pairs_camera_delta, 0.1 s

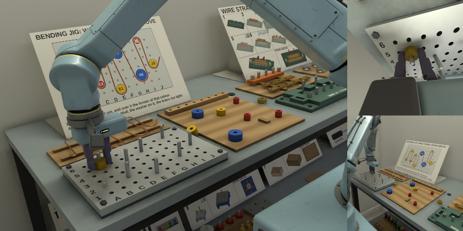R -162 96 690, 7 93 36, 80 -27 53, 25. Camera 368, -6 -93 -37

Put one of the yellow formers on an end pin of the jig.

position x=+0 y=+0 z=+0 grip=+15
